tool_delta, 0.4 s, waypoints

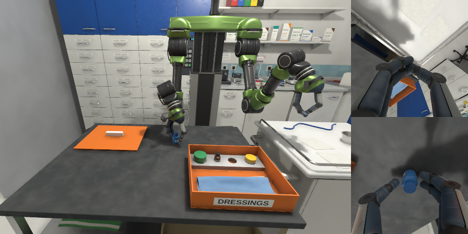R 6 400 691, 0 100 0, -69 0 72, 43, tips 0 -30 145, 12 29 147, -12 29 147. L 535 236 601, 3 98 -22, 62 -19 -76, 0, tips 0 0 140, 12 0 144, -12 4 142. Base. Camera 1318, 0 39 92, 100 -1 0

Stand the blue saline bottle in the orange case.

R500500500500500500489t500505500i500495500m500493500 L500500500t500507503i500492503m500490504 B500500500
